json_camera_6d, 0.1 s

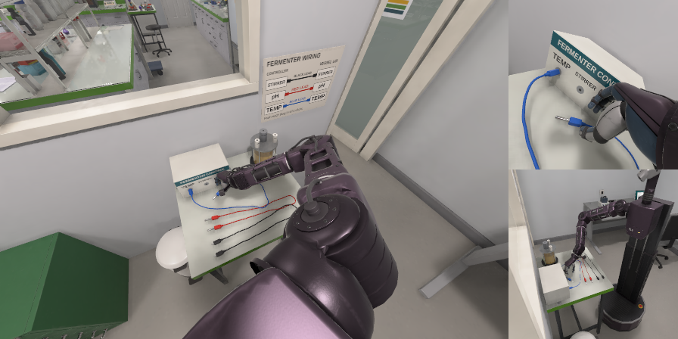R -147 78 757, -25 63 74, -58 -71 41, 33, tips 13 16 104, 20 62 105, 5 63 105, -8 34 55, -18 33 50. Base. Head -48 51. Camera 702, 0 -63 -77
{"arm": {"position": [-0.147, 0.078, 0.757], "rotation": [-0.779, 0.323, -0.537, -0.575, -0.709, 0.408], "gripper": 0.033, "thumb": [0.013, 0.016, 0.104], "index": [0.020, 0.062, 0.105], "middle": [0.005, 0.063, 0.105], "ring": [-0.008, 0.034, 0.055], "little": [-0.018, 0.033, 0.050]}, "base": [0.000, 0.000, 0.000], "head": [-0.835, 0.884]}

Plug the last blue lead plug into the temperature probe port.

{"arm": {"position": [-0.146, 0.077, 0.760], "rotation": [-0.701, 0.456, -0.549, -0.680, -0.659, 0.320], "gripper": 0.033, "thumb": [0.013, 0.016, 0.104], "index": [0.020, 0.063, 0.105], "middle": [0.005, 0.062, 0.105], "ring": [-0.008, 0.034, 0.055], "little": [-0.018, 0.033, 0.050]}, "base": [0.000, 0.000, 0.000], "head": [-0.833, 0.883]}
